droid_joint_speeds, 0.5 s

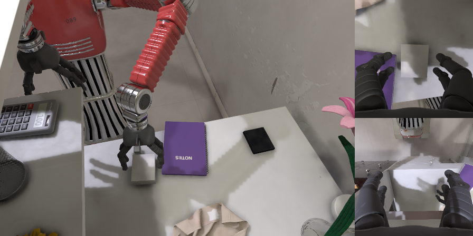R joints 120 13 -86 91 111 -98 -9, 471 22 259, 0 0 -100, 0 100 0, 126, tips 18 -74 147, 18 74 147, -18 74 147, -18 -74 147. L joints -57 147 49 87 -80 49 -52, 679 224 77, 34 -6 -94, -18 -98 0, 93, tips 18 55 147, 18 -54 147, -18 -54 147, -18 54 147. Torso joints 298. Camera 1010 245 766, -56 15 -81, 24 97 2

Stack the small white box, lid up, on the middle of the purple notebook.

[-0.01, 0.00, -0.01, 0.00, 0.00, 0.01, 0.00, 0.00, 0.000, 0.000, 0.000, 0.000, 0.000, 0.000, 0.000, 0.000, 0.000, 0.000, 0.000, 0.000, -0.14, -0.01, 0.04, -0.02, -0.13, -0.05, 0.05, 0.39, 0.000, -0.020, -0.001, 0.000, 0.020, -0.001, 0.000, 0.020, -0.001, 0.000, -0.020, -0.001, 0.004]
